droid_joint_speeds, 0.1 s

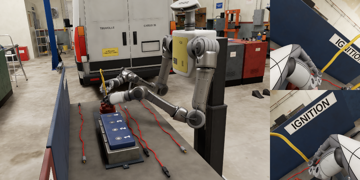R joints 5 13 -20 124 7 -53 89, 613 -116 157, 44 81 -38, 86 -50 -6, 4, tips 16 37 135, 19 64 135, 7 49 67, -11 47 60. L joints 11 14 -30 118 7 -45 92, 615 20 159, 31 -89 -32, -94 -34 4, 4, tips 16 -36 134, 17 -64 135, 7 -48 67, -11 -46 60. Torso joints 829. Base. Camera 772 1339 604, -24 -93 -29, -96 26 -5

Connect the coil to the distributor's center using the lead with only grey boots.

[-0.03, -0.01, 0.00, -0.05, 0.00, 0.07, -0.02, 1.00, 0.000, 0.000, 0.000, 0.000, 0.000, 0.000, 0.000, 0.000, 0.000, 0.000, 0.000, 0.000, -0.02, 0.00, 0.00, -0.04, 0.00, 0.06, -0.02, 1.00, 0.000, 0.000, 0.000, 0.000, 0.000, 0.000, 0.000, 0.000, 0.000, 0.000, 0.000, 0.000, 0.000, 0.000, 0.000, 0.00]
